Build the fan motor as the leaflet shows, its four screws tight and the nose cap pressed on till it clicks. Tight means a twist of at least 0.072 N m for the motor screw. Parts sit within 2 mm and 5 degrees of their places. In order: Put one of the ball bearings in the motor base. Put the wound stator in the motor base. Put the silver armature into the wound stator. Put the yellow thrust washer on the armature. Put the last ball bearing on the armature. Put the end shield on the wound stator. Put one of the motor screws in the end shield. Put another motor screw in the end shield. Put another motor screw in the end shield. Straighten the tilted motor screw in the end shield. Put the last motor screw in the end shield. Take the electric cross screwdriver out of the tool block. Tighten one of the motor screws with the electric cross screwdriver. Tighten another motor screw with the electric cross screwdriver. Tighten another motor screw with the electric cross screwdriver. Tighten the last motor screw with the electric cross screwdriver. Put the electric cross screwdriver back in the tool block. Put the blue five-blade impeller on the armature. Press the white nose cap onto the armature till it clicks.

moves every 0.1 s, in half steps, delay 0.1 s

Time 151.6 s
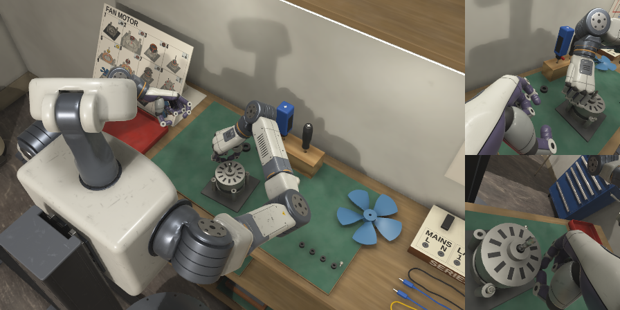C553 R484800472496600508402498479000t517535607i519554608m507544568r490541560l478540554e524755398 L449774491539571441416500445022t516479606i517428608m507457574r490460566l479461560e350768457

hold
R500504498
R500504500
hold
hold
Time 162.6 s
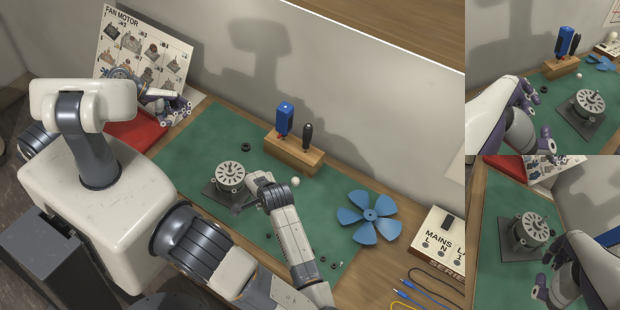C553 R508789429502599513463489592006t517532606i518562607m507543574r490540566l478539559e540756323 L449774491539571441417500445022t516479606i517428608m507457574r490460566l479461560e350768457

R588514427502488500500
R590514427502488500500
R590514427502488500500
R588516425500488500500
R588516425500488500500
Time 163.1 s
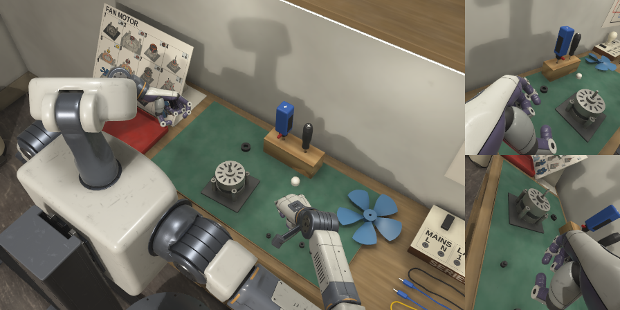C553 R530792411501599514454488588006t517532606i518562607m507543574r490540566l478539559e546729305 L449774491539571441417500445022t516479606i517428608m507457574r490460566l479461560e350768457

R588518425500488500500
R588518427502486500500
R588518429502486500500
R586518431502488500500
R582518433502488500500
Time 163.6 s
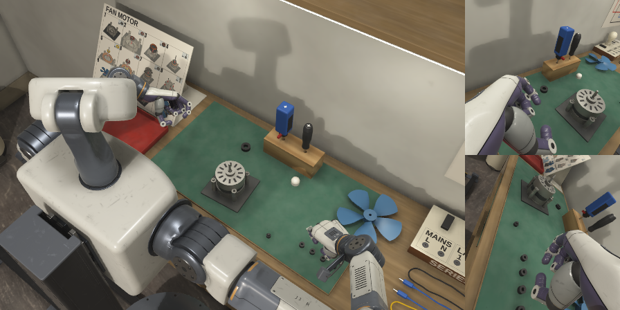C553 R551797393499599515445487583006t517532606i518562607m507543574r490540566l478539559e548711301 L449774491539571441417500445022t516479606i517428608m507457574r490460566l479461560e350768457

R573518438502490500500
R558514451502492500500
R541512463500494500500
R524506480
hold
